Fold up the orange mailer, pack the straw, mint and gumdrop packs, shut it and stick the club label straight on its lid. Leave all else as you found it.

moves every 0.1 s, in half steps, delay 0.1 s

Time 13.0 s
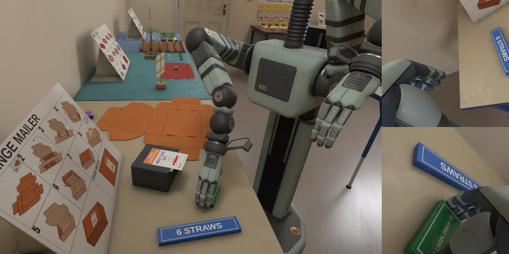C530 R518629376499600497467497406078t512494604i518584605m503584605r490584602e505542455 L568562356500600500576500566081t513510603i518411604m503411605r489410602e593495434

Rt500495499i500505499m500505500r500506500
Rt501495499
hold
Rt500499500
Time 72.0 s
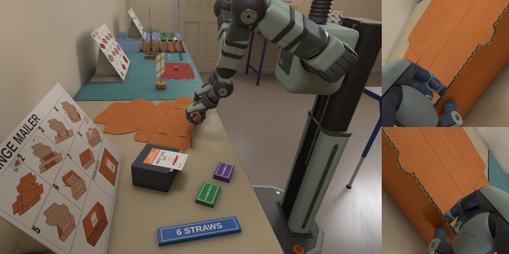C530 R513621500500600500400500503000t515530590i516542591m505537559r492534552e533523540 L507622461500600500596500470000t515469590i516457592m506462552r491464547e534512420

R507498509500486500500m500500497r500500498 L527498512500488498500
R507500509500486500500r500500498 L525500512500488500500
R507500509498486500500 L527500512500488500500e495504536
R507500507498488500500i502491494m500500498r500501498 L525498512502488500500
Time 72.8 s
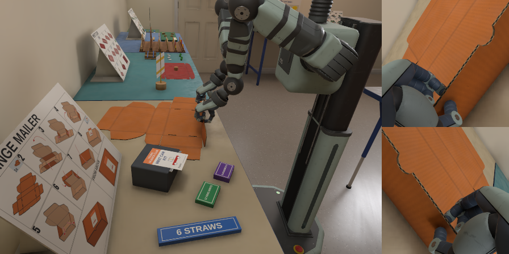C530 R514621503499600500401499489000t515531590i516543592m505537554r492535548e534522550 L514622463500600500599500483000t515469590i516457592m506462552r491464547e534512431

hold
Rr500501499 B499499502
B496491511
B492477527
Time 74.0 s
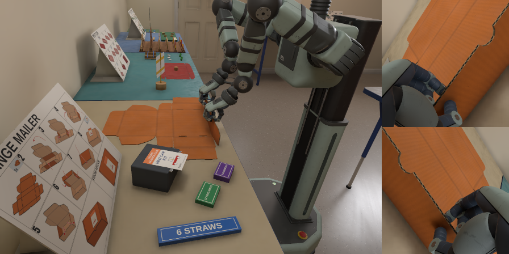C530 R518621505499600500403499475000t514531590i516543592m505537553r492536547e531522554 L523622465500600500600500497000t515469590i516457592m506462552r491464547e547512436

hold
hold
hold
hold
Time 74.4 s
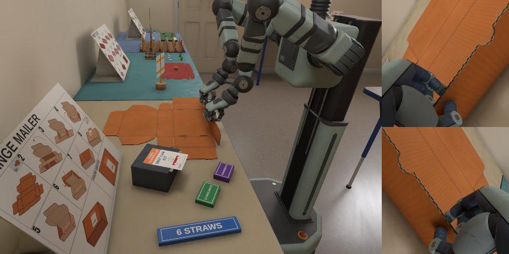C530 R518621506499600499403499475000t514531590i516543592m505537553r492536547e531522554 L523622466500600500600500497000t515469590i516457592m506462552r491464547e547512436

R502498498t501508496i502492495 L502498498t501492496
Rt501503498i501497498 Lt501497499i501504498
Rt500499500i500501500 Lt500501500i500499500
hold
Rt500499500 Lt500501500
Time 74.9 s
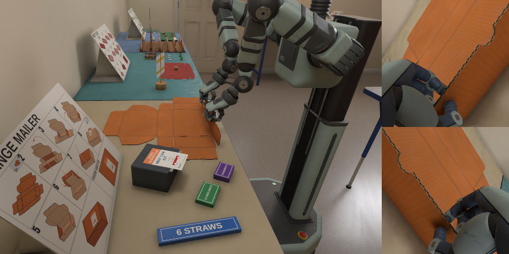C530 R518621506499600499403499475000t515529590i516544592m505537553r492536547e531522555 L523622466500600500600500497000t515471590i516456592m506462552r491464547e547512436

Rt500499500i500501500 Lt500501500i500499500
hold
R502498500t500496500i499503500 Lt500504500i499497500
Rt500497500 L502498500t500503500
Li499496500m500501502r500501502
R502496500i500504500m500499504r500499504 L502496500t500499500i500496500m500501505r500502505
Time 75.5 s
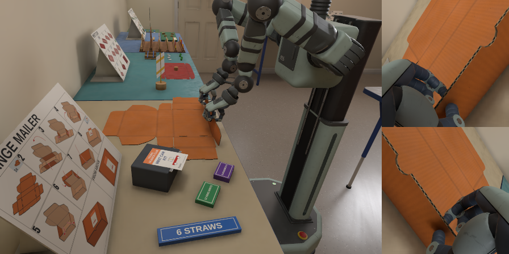C530 R518621506499600500403499475004t514526590i515547592m505537553r492536547e531522555 L523622466500600500600500497004t515474590i515453592m506462553r491464547e547511436

R502480500t500498500i499506500m500500505 L502480500t500502500i499494500r500502505
R502458500t500501500i500503500m500500505r500499504 L502458502t500500501i500497500m500500505r500501505
R500452498500496502500t500497500i499504500m500500505r500499504 L504454504t500503500i499496500m500500505r500500504
R498462496500492500500t500499500i500502500m500500504r500499504 L505464506500502502500t500502500i500498500m500500504r500500503
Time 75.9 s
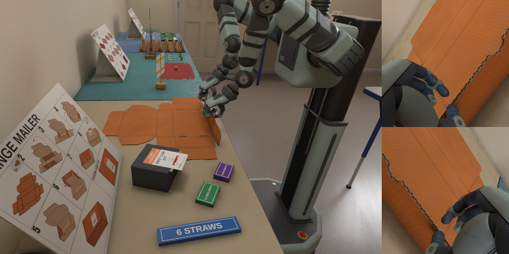C530 R518614506499600499403499474007t514525590i515552592m505537559r492535552e534516556 L523615466500600500600500497007t514475591i515447592m506463559r491466554e551506436

R490476495500488500500t499495500i499505499m500500503r500499503 L505476512500504504500t499505500i499495500m500500503
R484486495500484500500t500499500i500502499 L504488518499506506500t500501500i500499500
R484494495500480500500t500496500i500504500r500500501 L506496523501506506500t500504500i500496500
R484496495500478500500t500498500i500502500 L508498523501506506500t500501500i500499500
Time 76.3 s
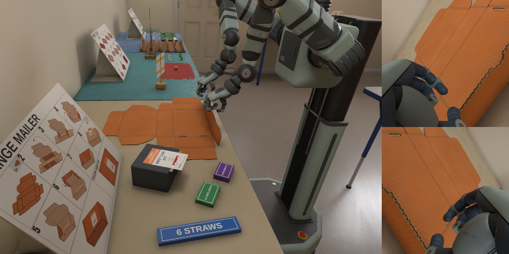C530 R515610505499600500407499463012t514522590i515556591m505537562r492534555e535515563 L524612470496600501600504493012t514478591i514444592m506463562r491466555e552503438

R486498495500478500500t499495500i499505500 L510500523501508506500t499504500i499496500
R485498493498478500500t500497500i500502500 L510500523499508506500t500502500i500499499
R485498493498478500500t499496500i499504500 L508500521501508506500t500504500i500496500
R482498494500480500500t500498500i500502500 L508500519501510508500t500502500i500499500
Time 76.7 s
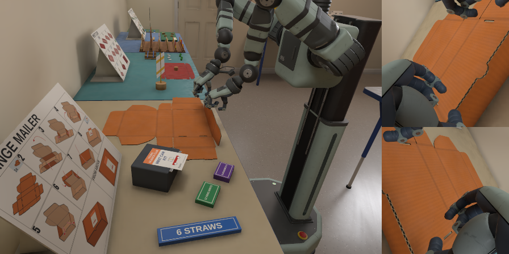C530 R511610503499600499414499449019t514517590i514560591m505537562r492534555e536518571 L525612475492600501599508488017t514482591i514441592m506463562r491466555e551504443

R483500492500480500500t499495500i499505500 L509500511503516510500t499504500i499496500
R485498491500478500500i500502500e500518520 L510500503507522513500i500499500
R487498493500480500500t499496500i499504500 L509500491509522513500t499504500i499496500e493522419
R489498493500484500500t500494502i499506501 L508500483507520513500t499506501i499493500e500524402
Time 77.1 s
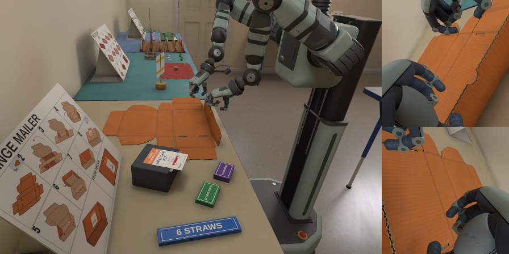C530 R507610502499600499423499436025t513513590i513564591m505537562r492534555e537521575 L526612476485599507595517474023t513486591i514437592m506463562r491466555e550507435

R491498493500486500500t500496502i499502500 L508500481507520511500t500504500e508532386
R490498495498488500500t500497501i500503500 L510500479507520511500t500502500e515546375
R490498497498488500500t500495504i500505504 L506498476507520511500e522556379
R490498495500486500500i500506505 L504498478507520511500e527562394
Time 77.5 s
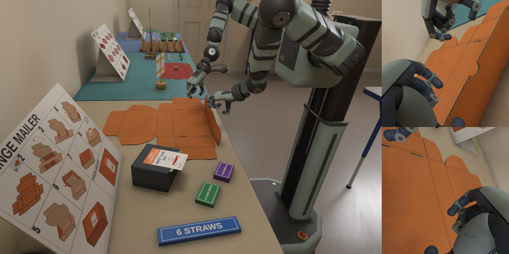C530 R504610501500600499430499429033t513507593i513570593m505537562r492534555e537522576 L527612472479596516589526462030t513490591i513431592m506463562r491466555e552516411

R490498495500484502500t500499501i500503502 L504498476509524511500t500501500e539564397
R486498495500482502500t500497503i500503503 L507498470511530513500
R484500495500480500500t500496504i500504504 L507498466511532517500
R483500492500478500500t500495506i500506506 L507498466510532519500
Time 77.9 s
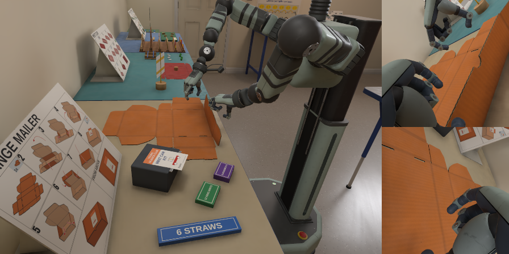C530 R501610500499600499440499420041t513503598i513576598m505537562r492534555e537523576 L528611467474592528577537448031t513490591i513431592m506463562r491466555e562528391

R482500494500478500500t500498502i500502502 L507498468513532517500
R484502497500478500500t500497504i500503504 L507498468513532515500
R484504497498480500500i500501503 L507498468513534515500
R482504496500480500500t502495503i500504503 L507500468511534515500
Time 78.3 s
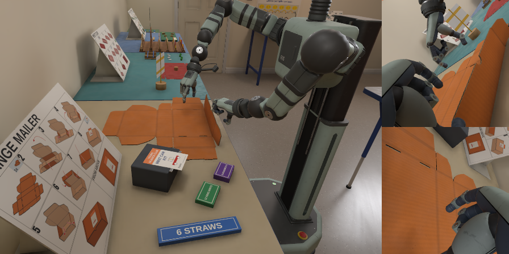C530 R497610499500600499454499411048t513498603i512581604m505537562r492534555e535524575 L529611460471586543557551436031t513491591i513431592m506463562r491466555e571531383

R482506494500478500500t500499502i500501502 L507504470511532515500i500499500
R482510494500478500500t499497501i500504501 L505508470513532515500
R484522495500480500500i500501500 L506528472511528513500
R486540497500482500500t500495499i500503499 L506554480507520509500
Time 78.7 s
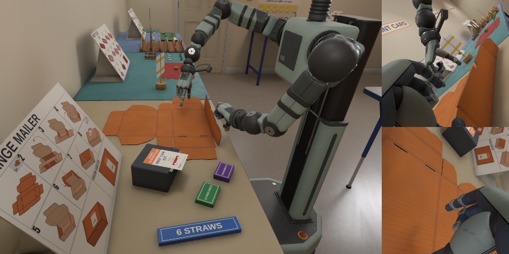C530 R493613497500600499469499405053t512495604i512585605m505537562r492534555e533527571 L529613454473578556535562430031t513491591i513430592m506463562r491466555e573537381

R490560497498486500500t500495499i500504499 L505556492504510504500
R496574500 L502528498502504502500
R502570502 L502504502
R504554504500500502500
